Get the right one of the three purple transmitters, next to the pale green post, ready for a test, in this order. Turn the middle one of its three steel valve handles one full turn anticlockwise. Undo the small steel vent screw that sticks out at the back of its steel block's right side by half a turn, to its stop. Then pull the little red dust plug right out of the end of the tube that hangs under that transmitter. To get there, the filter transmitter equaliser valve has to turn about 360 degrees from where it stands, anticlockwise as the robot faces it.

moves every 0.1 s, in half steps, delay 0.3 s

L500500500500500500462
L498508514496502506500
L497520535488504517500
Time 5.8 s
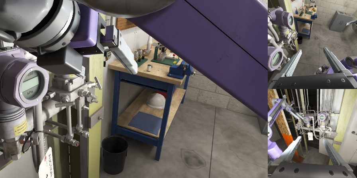C525 R581533367402520491494515599080e622542274 L490531331531558575595477478080e564534288

L495532560482508533500
L496544580482514551500
L498544589487518562500
L502536588494522567500
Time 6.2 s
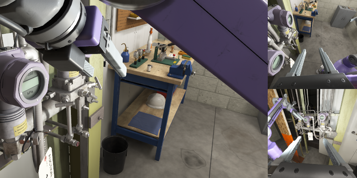C525 R581533367402520491494515599080e622542274 L490534336528565571596484477042e565534287

L504528582503524567500
L506524582512524567500
L509520580519524567500
L513516578522522565500
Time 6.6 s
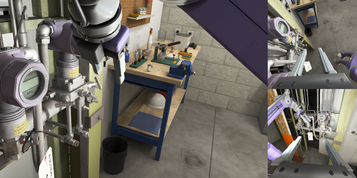C525 R581533367402520491494515599080e622542274 L490544357502577564587530461042e572535276

L515514573526520563500
L517514567528518564500
L515518559530512563500
L515520550533508564500
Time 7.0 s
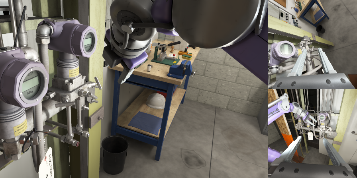C525 R581533367402520491494515599080e622542274 L492547372481565574560567456042e577537265

L508526536531498565500
L500532518528488564500
L498524505522484551500
L494516496510484531500
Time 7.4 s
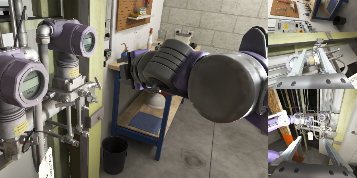C525 R581533367402520491494515599080e622542274 L495552385461528588512596474042e578543245

Re500500500 L488516493502486519500e480500490
L490516489501484515500
L488506493502486514500
L483526502501486515500
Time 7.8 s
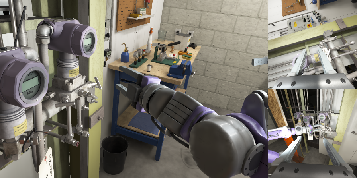C525 R581534368402520491494515599080e622542275 L494557385449508585488598484042e574545239

L489514492502484517500
L481522478495470522500
L465538479487452528500
L462550494475444526500
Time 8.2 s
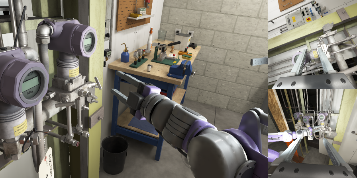C525 R581533368402520491494515599080e622542274 L492560384439499579478596484042e570544238

L470552508464442517500
L483544515464452508500
L492532520472466502500
L493518514483480502500
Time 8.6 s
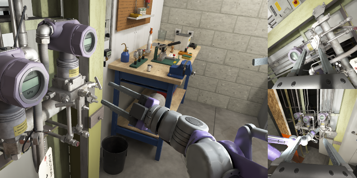C525 R581533368402520491494515599080e622542274 L485568381416494555469587462042e559538248

L493508508
hold
hold
L500498500
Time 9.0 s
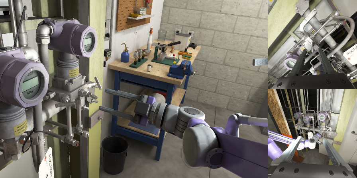C525 R581533368402520491494515599080e622542274 L483574384407499536477578442042e552533268

hold
hold
hold
L487500504497500499484
L474498510
